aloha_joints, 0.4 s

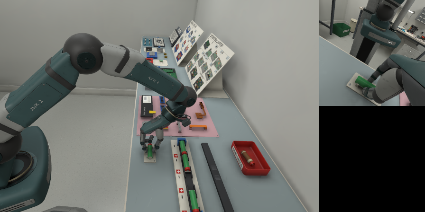R joints 5 42 83 96 -156, 488 -66 20, -13 -23 -96, -91 41 3, 5, tips 15 33 124, 15 61 125, 6 44 71. Torso joints 476. Base. Camera 256 -519 555, 41 73 -55, 89 -45 7
[0.091, 0.736, 1.447, 1.679, -2.727, 0.05, 0.015, 0.033, 0.124, 0.015, 0.061, 0.125, 0.006, 0.044, 0.071, 0.476, 0.000, 0.000, 0.000]

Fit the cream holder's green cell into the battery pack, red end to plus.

[0.090, 0.713, 1.439, 1.709, -2.726, 0.00, 0.016, 0.044, 0.120, 0.017, 0.047, 0.121, 0.006, 0.044, 0.066, 0.476, 0.000, 0.000, 0.000]
